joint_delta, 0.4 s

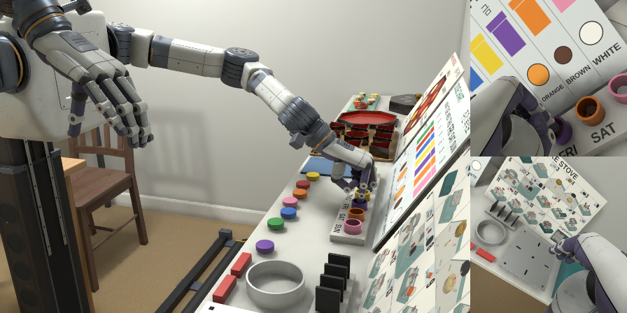R joints 85 80 -59 126 -101 86 -136, 460 -334 301, 0 0 -100, 100 0 0, 96, tips 15 -12 123, 21 106 124, 4 106 125, -13 107 122, -28 104 102. L joints 76 24 -93 70 35 -50 69, 744 112 41, 19 0 -98, -98 0 -19, 0, tips 21 -44 80, 17 -48 125, 6 -44 74, -10 -40 66, -22 -39 59. Torso joints 687. Base. Camera 848 -796 459, -38 87 -33, 92 38 -5

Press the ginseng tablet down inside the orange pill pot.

R500499500500499500500500 L481504500511452507535500t500500500i500500500m500500501r500500500l500501501 B500500500
